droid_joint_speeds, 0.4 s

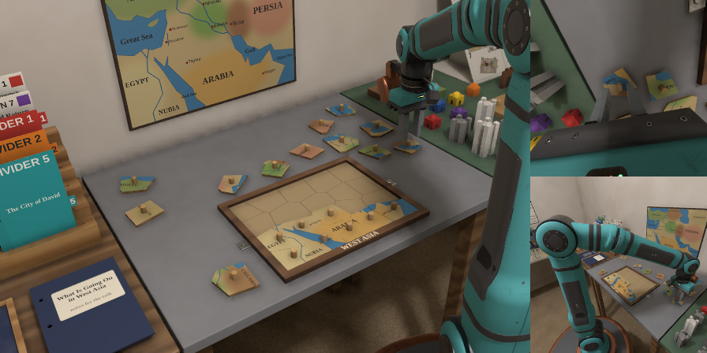R joints 2 -3 120 0 63 -23, 584 -22 44, 0 0 -100, -34 94 0, 28. Camera -534 419 702, 83 -6 -55, -11 -99 -6

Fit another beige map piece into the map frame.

[0.00, 0.02, 0.03, 0.00, -0.05, 0.00, 0.74]
